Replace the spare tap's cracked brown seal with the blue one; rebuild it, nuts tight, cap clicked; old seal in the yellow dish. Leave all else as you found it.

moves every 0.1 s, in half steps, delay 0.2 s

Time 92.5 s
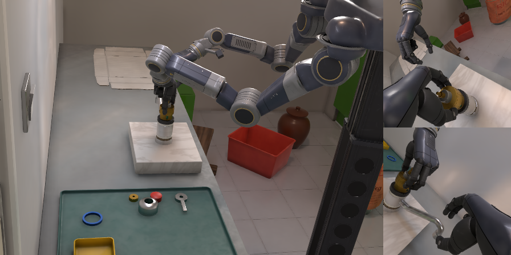C528 R500676660471594482420466450046t515517624i524577625m507577625r490540566l479539560e607655702 L499681617500600500489500401042t514481624i524424625m507424625r490460561l479460555e560654575

L503498497500394500500
L503498497500394500500t503480496r500499498l500499498
L501500497500394500500
L501498497500394500500
L502498499500396500500t501480496i499510499m499511497r499499499l500499499e529492534
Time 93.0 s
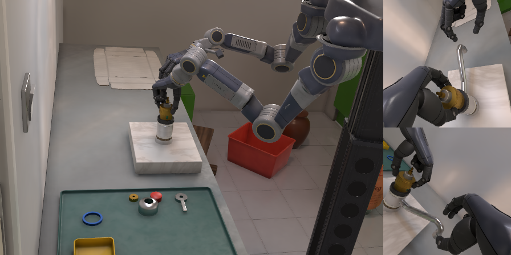C528 R500676661471594482420466450046t515517624i524577625m507577625r490540566l479539560e607655702 L499681617500600500582500443042t516481624i524424625m507424625r490460557l479459552e582666576

L502496499498394501500
L502494499498398501500
L501492497498416501500r500498499
L501492497498440501500
L501496497500468500500
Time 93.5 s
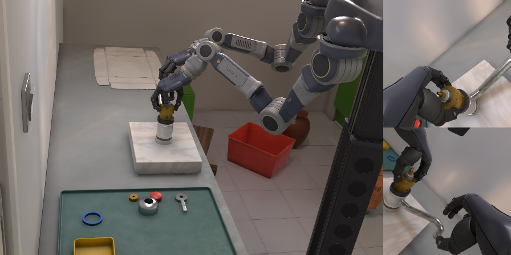C528 R500676660471594482420466450046t515517624i524577625m507577625r490540566l479539560e607655702 L499680618500600500597500524042t516481624i524424625m506424625r490459556l478459551e586663585

L503498497500488500500
hold
hold
L501480497
L501458497
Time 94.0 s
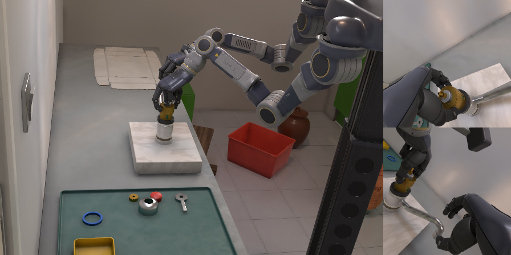C528 R500676660471594482420466450046t515517624i524577625m507577625r490540566l479539560e607655702 L499680618500600500590500544042t516481624i524424625m506424625r490457556l478458551e584659589

L501434497
L502424495t500480496
L494436481500502500500
L486456460500504500500
L473476433500504500500
